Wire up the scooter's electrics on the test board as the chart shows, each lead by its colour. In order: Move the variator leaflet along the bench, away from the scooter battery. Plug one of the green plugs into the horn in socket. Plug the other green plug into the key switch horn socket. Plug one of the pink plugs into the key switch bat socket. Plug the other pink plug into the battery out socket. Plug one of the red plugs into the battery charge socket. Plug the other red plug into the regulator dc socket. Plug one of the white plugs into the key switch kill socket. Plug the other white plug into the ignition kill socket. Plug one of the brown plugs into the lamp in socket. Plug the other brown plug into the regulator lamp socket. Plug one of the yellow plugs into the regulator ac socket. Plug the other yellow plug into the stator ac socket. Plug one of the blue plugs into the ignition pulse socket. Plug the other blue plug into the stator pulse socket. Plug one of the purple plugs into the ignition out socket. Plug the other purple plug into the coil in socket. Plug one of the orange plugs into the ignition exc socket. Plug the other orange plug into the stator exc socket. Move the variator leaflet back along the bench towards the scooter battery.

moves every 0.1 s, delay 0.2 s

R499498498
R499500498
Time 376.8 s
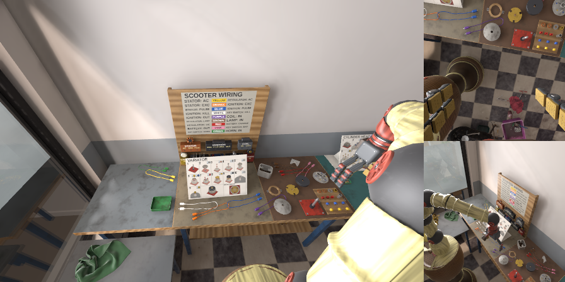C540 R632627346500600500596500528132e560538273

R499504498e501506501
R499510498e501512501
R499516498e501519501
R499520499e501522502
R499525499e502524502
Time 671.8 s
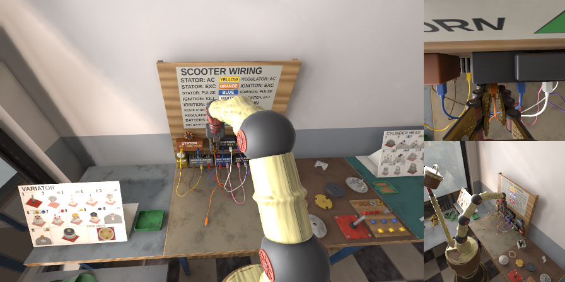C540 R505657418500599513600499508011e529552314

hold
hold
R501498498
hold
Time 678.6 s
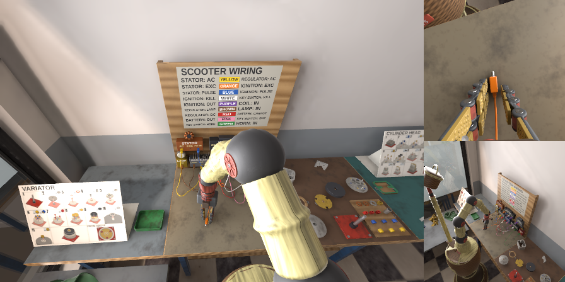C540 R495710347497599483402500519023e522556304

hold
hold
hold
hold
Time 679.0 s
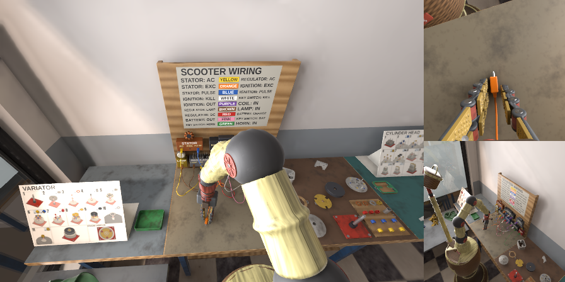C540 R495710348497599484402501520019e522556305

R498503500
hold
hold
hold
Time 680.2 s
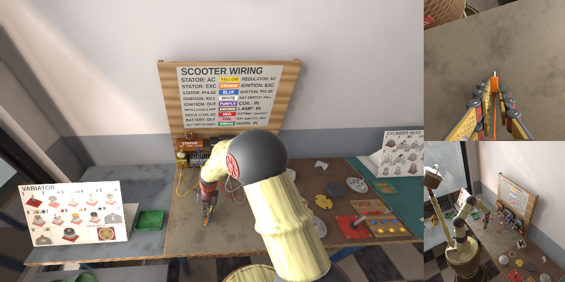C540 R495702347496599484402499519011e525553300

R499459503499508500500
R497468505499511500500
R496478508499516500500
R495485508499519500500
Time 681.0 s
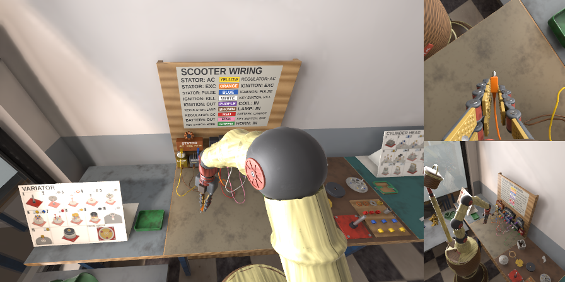C540 R492684352490598486416499554011e529545290

R495490508500520500500
R495489508500521500500
R495489509500521501500
R496489509500521501500
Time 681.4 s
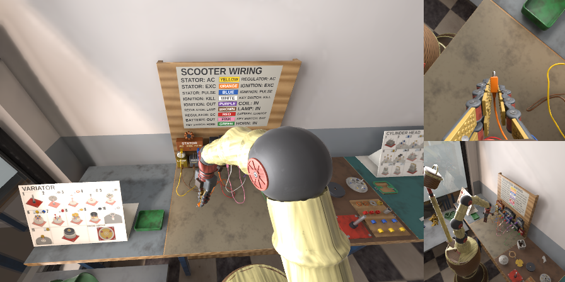C540 R490680355487598489434500576011e530544289

R496489508500520500500
R495489508500521500500
R495489508501521500500
R495489508501521500500
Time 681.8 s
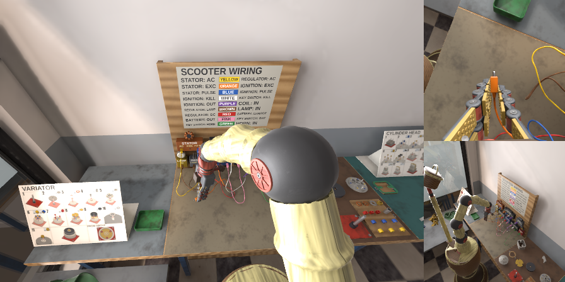C540 R487676359484598493459500591011e530543288

R495489508500520500500
R495489509500520500500
R496490510500521501500
R496489510500521501500
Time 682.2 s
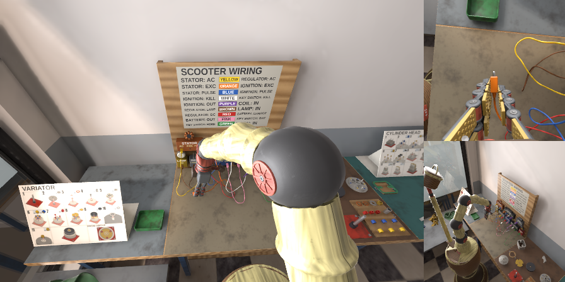C540 R485673362483598498486499599011e531542287

R496489511500521500500
R495489512500521500500
R495490514500521500500
R495489515500520500500
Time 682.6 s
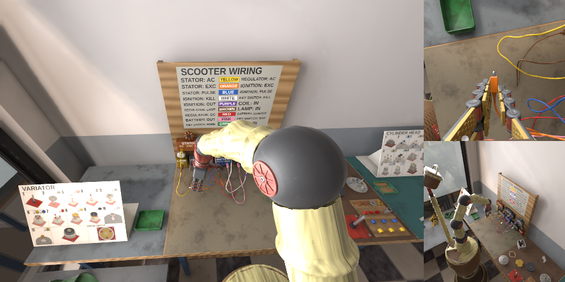C540 R482669368482598504519500598011e530542286

R495489516501520500500
R495489516501521500500
R495489516501521500500
R495489516500521501500
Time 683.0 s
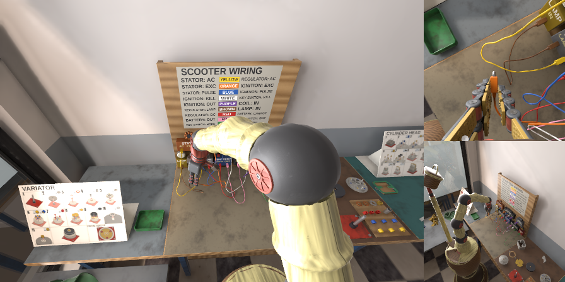C540 R480665373484598509543499590011e529542287

R496490515500521501500
R495489516500521501500
R495488515501521500500
R495489515501521500500
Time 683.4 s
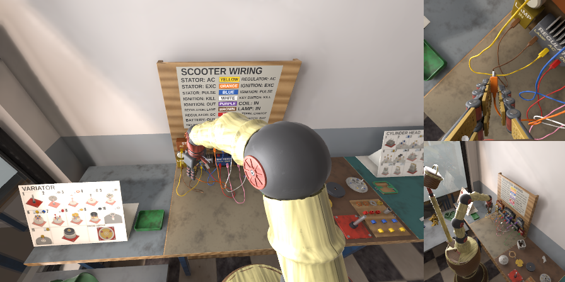C540 R477662380487598513567500574011e527542289

R495489515500521500500
R496489516500520500500
R496489516500520500500
R496490516501521500500
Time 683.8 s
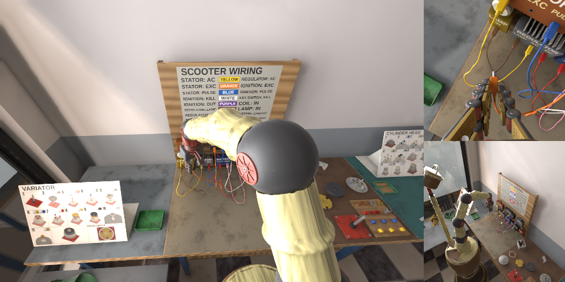C540 R475658386491598516586499552011e525543292

R495489515501521500500
R495489515501521500500
R495491517500519500500
R496495518500516500500
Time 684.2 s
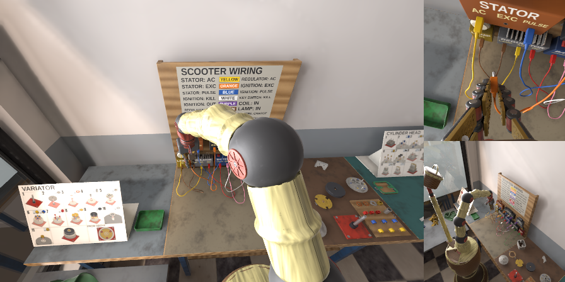C540 R473654393496598519597499525011e522545296

R498500521500512500500
R499503523501508501500
R500506522
R500507520
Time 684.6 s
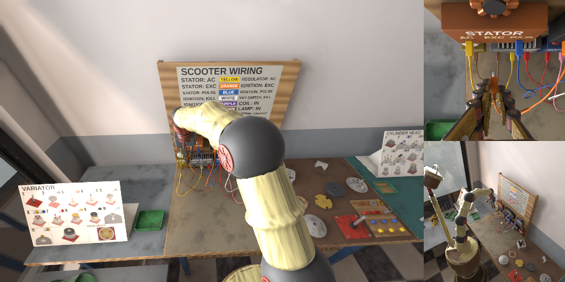C540 R471654401500598518600499507011e519548302

R500506514
R501503509
R501500504
hold
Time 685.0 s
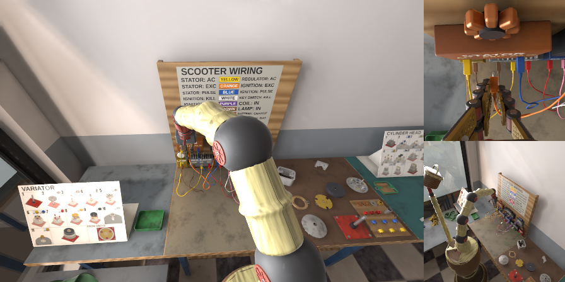C541 R470657407499598519600499507011e517552307

hold
R502499499500501500500
hold
hold
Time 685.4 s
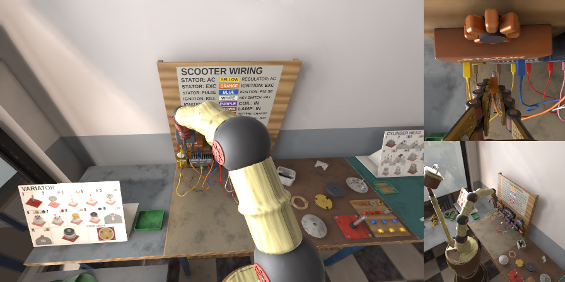C540 R470657408499598519600499506011e517552308

R501498499
R501498501500499500500
R501498505
R502498509500499500500
R502499510500499500500
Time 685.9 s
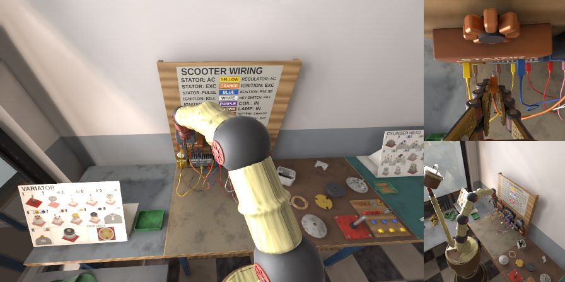C540 R470657409499598519600499507011e516552309

R501498510
R501498510
R500498511502500500500
R501499515
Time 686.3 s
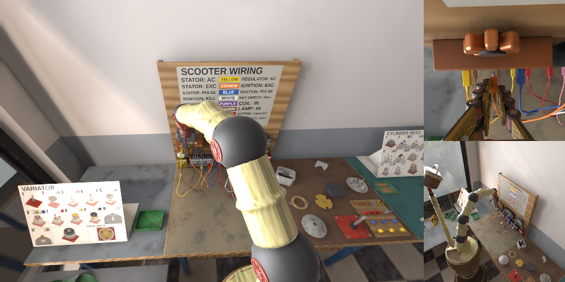C541 R470657413499598519600499508011e516554312

R500500518503500501500
R500500521504500501500
R500500519
hold
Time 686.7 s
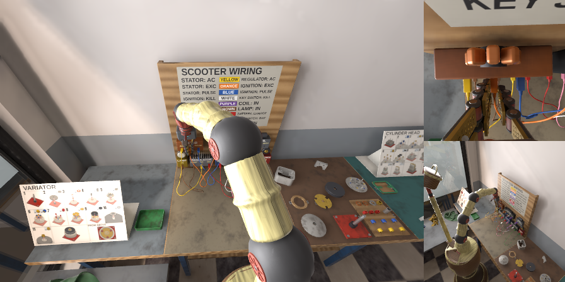C540 R470657418500598518600499508011e515557318

R500499513504500501500
R501498502502500501500
R501498497501500501500
R501498497
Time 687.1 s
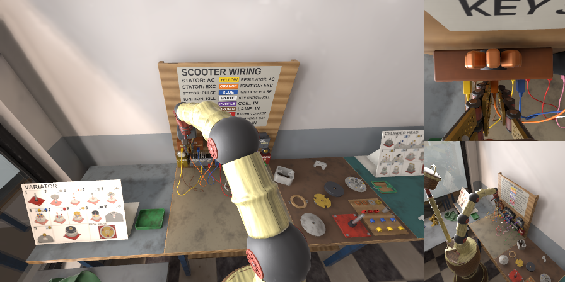C540 R470657419500598518600499508011e514557319

hold
hold
R502498500
R501498502501501500512
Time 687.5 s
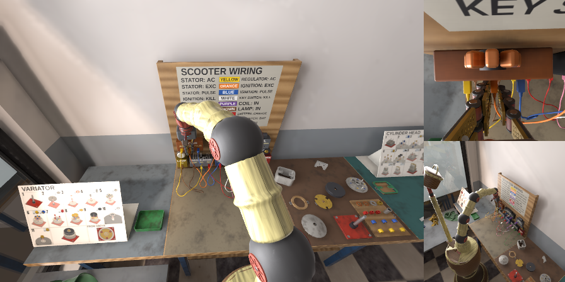C540 R470657415499598518600500508011e515555314

R501498503
hold
hold
hold
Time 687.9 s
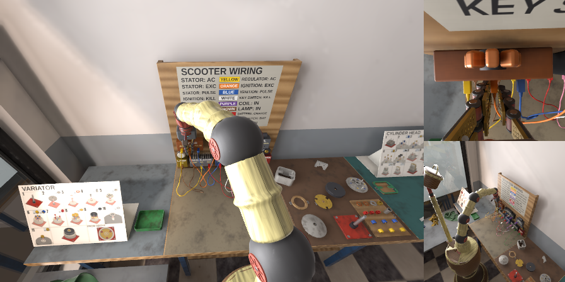C540 R470657416499598519600499508017e515556314

hold
R501498499
R501496498
R502493495
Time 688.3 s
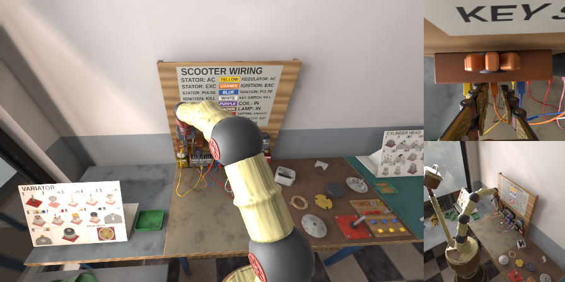C540 R470657416499598519600499507023e515556314

R502487489
R502481481
R499477475499501500500
R496478471498502499500
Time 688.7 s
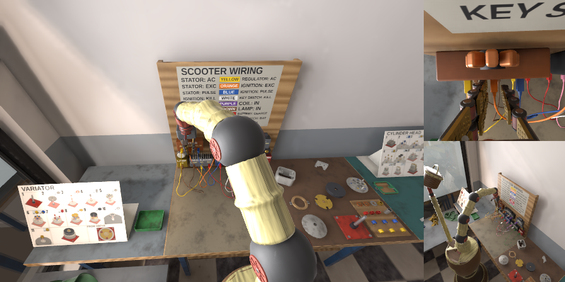C541 R470654413499598519600499507023e517553309

R489482472496505498500
R482486474494508497503
R474491479491511496503
R469495484489513496500
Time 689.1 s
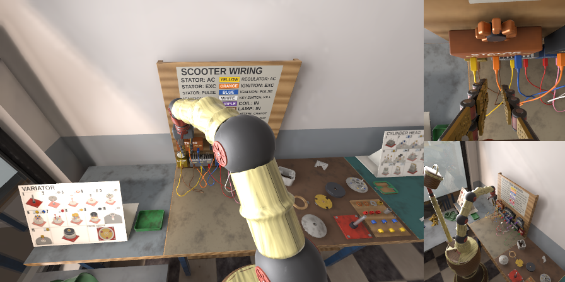C540 R467647403502599516600498503023e515549305

R466497487489514497500
R466498487489514497500
R466497486489514498500
R466496485489515498503
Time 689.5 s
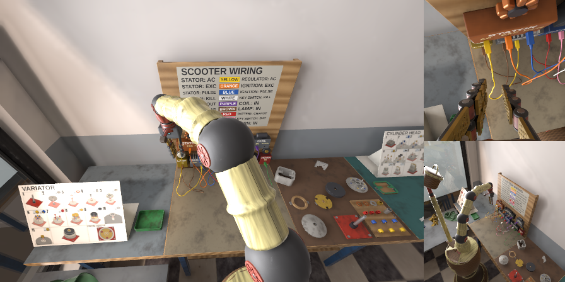C541 R453645396509600499598491484026e506556311

R466496486489515499500
R466497486489515500504
R466497487489515500500
R466497486488515500505
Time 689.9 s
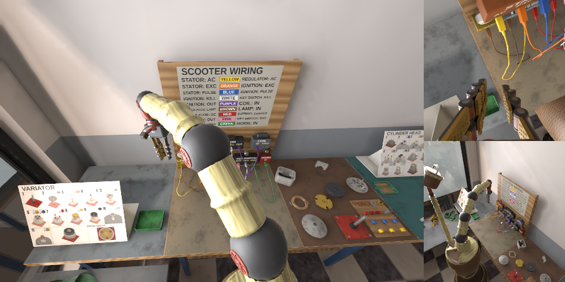C541 R439644390510598483593485466026e496566319

R465497486488516501500
R465498486489516502500
R466497486489516503500
R466496486489516503503
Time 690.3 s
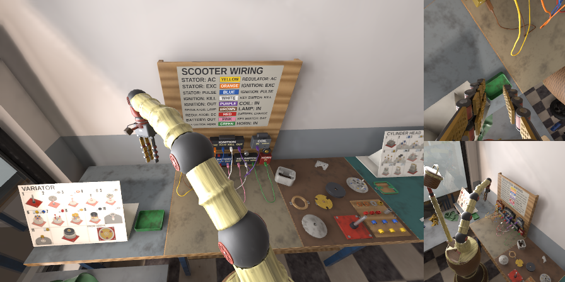C541 R427643386505595468585479452031e488578326

R466496486489516503500
R465497486489517504500
R465497486490517504500
R466496486490517505500
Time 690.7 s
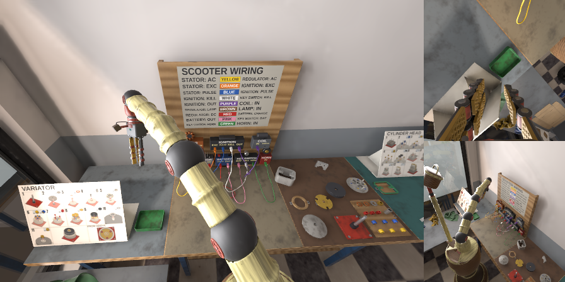C541 R412642380494589455574473438034e483589331

R466496486490517505500
R466496486490518506504
R465496486491518506500
R465496486491518507505
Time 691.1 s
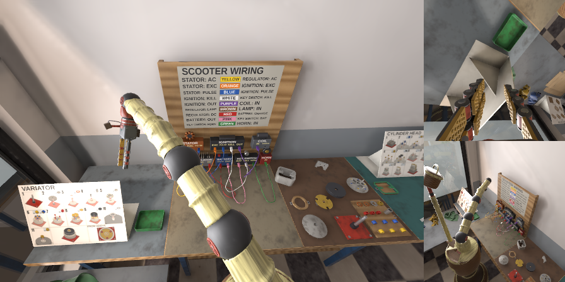C541 R398641375478581446559467427034e480594332

R465496487491518507500
R465496488492518507506
R465496488492518508500
R465496487493519508500
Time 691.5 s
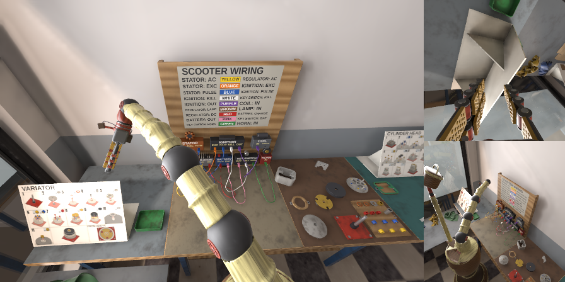C541 R383641370459572444544461419038e481590329

R466496488493519508500
R465495488494519508500
R465496489494519508500
R465496489494519508503
